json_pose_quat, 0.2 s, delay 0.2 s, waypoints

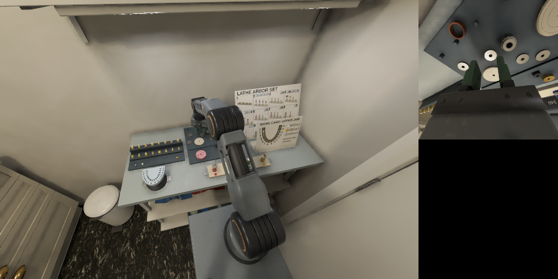R 634 49 55, 0 0 -100, -44 -90 0, 34. Base. Camera 16 147 664, 65 -16 -75, -24 -97 0
{"arm": {"position": [0.634, 0.049, 0.055], "rotation": [0.001, 0.974, -0.225, 0.001], "gripper": 0.034}, "base": [0.000, 0.000, 0.000]}

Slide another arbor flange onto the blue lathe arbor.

{"arm": {"position": [0.627, 0.048, 0.051], "rotation": [0.001, 0.955, -0.297, 0.002]}, "base": [0.000, 0.000, -0.001]}
